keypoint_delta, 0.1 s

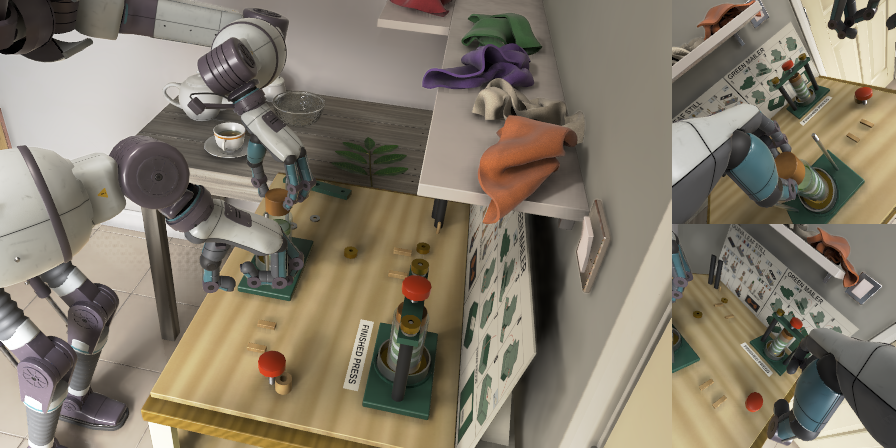R -89 610 673, 2 100 1, 99 -2 13, 29, tips 24 24 134, 25 92 135, 8 54 93. L -75 645 987, 2 100 -1, -88 2 47, 41, tips 21 -26 153, 34 -87 155, 9 -87 155. Base. Camera 841, 3 58 81, 100 -6 0

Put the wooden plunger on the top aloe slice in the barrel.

R500500500t500500500i500500500m500500500 L500501500511499493485501508t501488498i499507499m500505499 B500500500
